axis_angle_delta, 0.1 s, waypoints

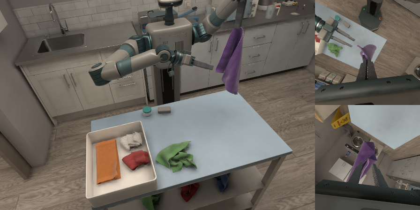R 533 58 1198, 13 90 -42, -91 -6 -40, 37. L 539 185 1393, 0 0 -100, -57 82 0, 3. Base. Camera 1362 -401 1761, -74 15 -66, 26 96 -7

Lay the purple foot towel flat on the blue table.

right position: 0.1 1.7 -1.0; rotation: -0.50 0.86 -0.12 0.2
left position: 0.0 0.0 0.0; rotation: -0.70 0.42 -0.58 0.6; gripper: 0.6
base: 0.0 0.0 0.0
